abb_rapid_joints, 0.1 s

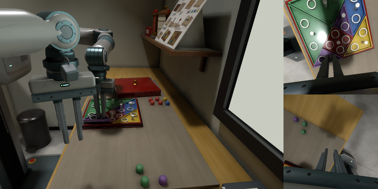R joints 102 76 -97 121 -85 92 -64, 469 -439 969, 0 0 -100, -95 -32 0, 22. L joints 87 -4 -96 91 -94 85 -5, 504 -157 865, 1 1 -100, 98 -18 0, 13. Torso joints 675. Base. Camera 598 -800 1247, 12 91 -40, 99 -12 4
T_ROB_R: MoveAbsJ [102.3,76.1,-97.5,120.7,-85.4,92.4,-64.2], vmax, fine, tool0;
T_ROB_R: g_MoveTo 22.2;
T_ROB_L: MoveAbsJ [86.8,-3.8,-96.2,90.9,-93.8,84.7,-5.4], vmax, fine, tool0;
T_ROB_L: g_MoveTo 13.1;
Set_torso [674.6];
Set_base [0.0,0.0,0.0];

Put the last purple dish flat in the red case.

T_ROB_L: MoveAbsJ [86.5,-3.8,-96.3,90.7,-94.0,84.6,-5.0], vmax, fine, tool0;
T_ROB_L: g_MoveTo 8.2;
